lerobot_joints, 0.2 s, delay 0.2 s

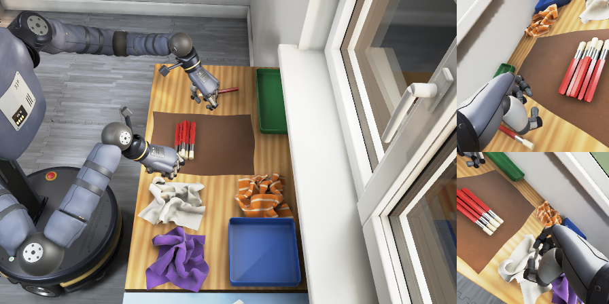R joints 74 34 -68 113 52 -86 54, 537 -68 852, -1 1 -100, 96 29 0, 13, tips 17 27 106, 18 67 108, 6 43 74, -10 40 66, -21 39 59. L joints 44 41 -27 99 56 -82 2, 592 246 805, 0 0 -100, -88 47 0, 13, tips 17 -27 107, 18 -67 108, 7 -43 74, -10 -40 66, -22 -40 59. Torso joints 532. Base. Camera 755 -698 1846, -4 59 -80, 99 14 5
{"right_j1.pos": 73.6, "right_j2.pos": 34.2, "right_j3.pos": -67.7, "right_j4.pos": 112.5, "right_j5.pos": 51.7, "right_j6.pos": -85.6, "right_j7.pos": 54.4, "right_grip.pos": 14, "right_thumb_x.pos": 17.1, "right_thumb_y.pos": 27.1, "right_thumb_z.pos": 105.9, "right_index_x.pos": 17.5, "right_index_y.pos": 67.1, "right_index_z.pos": 107.7, "right_middle_x.pos": 6.4, "right_middle_y.pos": 43.2, "right_middle_z.pos": 74.1, "right_ring_x.pos": -9.8, "right_ring_y.pos": 40.5, "right_ring_z.pos": 65.8, "right_little_x.pos": -21.2, "right_little_y.pos": 39.3, "right_little_z.pos": 59.1, "left_j1.pos": 43.8, "left_j2.pos": 41.0, "left_j3.pos": -27.2, "left_j4.pos": 99.2, "left_j5.pos": 55.8, "left_j6.pos": -81.6, "left_j7.pos": 2.3, "left_grip.pos": 14, "left_thumb_x.pos": 17.2, "left_thumb_y.pos": -27.1, "left_thumb_z.pos": 106.6, "left_index_x.pos": 17.5, "left_index_y.pos": -67.1, "left_index_z.pos": 108.0, "left_middle_x.pos": 6.6, "left_middle_y.pos": -43.5, "left_middle_z.pos": 73.8, "left_ring_x.pos": -9.7, "left_ring_y.pos": -40.4, "left_ring_z.pos": 65.6, "left_little_x.pos": -21.7, "left_little_y.pos": -39.5, "left_little_z.pos": 59.2, "t1.pos": 532.3, "forward.pos": 0.0, "left.pos": 0.0, "turn_left.pos": 0.0}

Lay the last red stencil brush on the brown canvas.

{"right_j1.pos": 73.6, "right_j2.pos": 34.1, "right_j3.pos": -67.7, "right_j4.pos": 112.5, "right_j5.pos": 51.7, "right_j6.pos": -85.6, "right_j7.pos": 54.4, "right_grip.pos": 14, "right_thumb_x.pos": 17.1, "right_thumb_y.pos": 26.9, "right_thumb_z.pos": 105.8, "right_index_x.pos": 17.5, "right_index_y.pos": 67.1, "right_index_z.pos": 107.7, "right_middle_x.pos": 6.4, "right_middle_y.pos": 43.5, "right_middle_z.pos": 73.7, "right_ring_x.pos": -9.8, "right_ring_y.pos": 40.4, "right_ring_z.pos": 65.8, "right_little_x.pos": -21.7, "right_little_y.pos": 39.4, "right_little_z.pos": 58.7, "left_j1.pos": 47.3, "left_j2.pos": 42.9, "left_j3.pos": -25.4, "left_j4.pos": 86.1, "left_j5.pos": 69.5, "left_j6.pos": -81.5, "left_j7.pos": -22.9, "left_grip.pos": 14, "left_thumb_x.pos": 17.1, "left_thumb_y.pos": -27.1, "left_thumb_z.pos": 106.6, "left_index_x.pos": 18.2, "left_index_y.pos": -66.3, "left_index_z.pos": 108.0, "left_middle_x.pos": 6.6, "left_middle_y.pos": -43.6, "left_middle_z.pos": 73.1, "left_ring_x.pos": -9.6, "left_ring_y.pos": -40.2, "left_ring_z.pos": 64.8, "left_little_x.pos": -21.5, "left_little_y.pos": -39.5, "left_little_z.pos": 59.3, "t1.pos": 532.3, "forward.pos": 0.0, "left.pos": 0.0, "turn_left.pos": 0.0}
